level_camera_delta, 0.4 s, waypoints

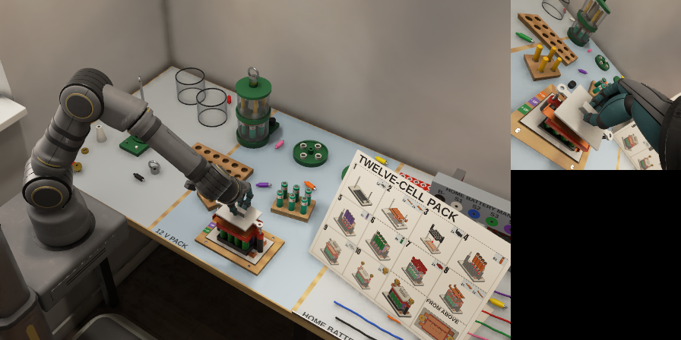R -37 1086 992, 0 100 0, 58 0 82, 9, tips 13 27 104, 18 49 105, 3 49 105. Base. Camera 2029, 0 69 72, 100 0 0

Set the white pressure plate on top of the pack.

R501502496500500500491t501512497i499492497m500496498 B500500500
